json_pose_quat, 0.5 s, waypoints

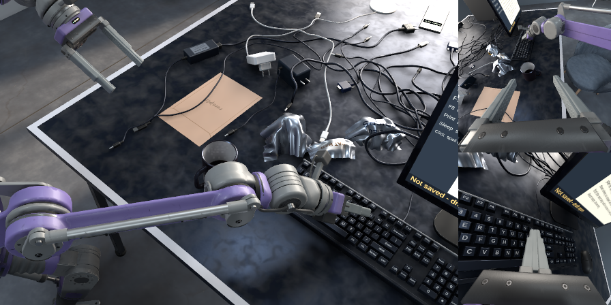R 841 -35 59, 79 13 -60, 54 -62 56, 0. L 360 182 286, 67 -42 -61, -56 -83 -4, 80. Camera 529 -529 858, 4 65 -76, 100 -7 -1
{"right": {"position": [0.841, -0.035, 0.059], "rotation": [0.136, 0.796, 0.411, 0.424], "gripper": 0.000}, "left": {"position": [0.360, 0.182, 0.286], "rotation": [0.113, 0.854, -0.270, 0.430], "gripper": 0.080}}

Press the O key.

{"right": {"position": [0.843, -0.037, 0.043], "rotation": [0.133, 0.796, 0.410, 0.424], "gripper": 0.001}}
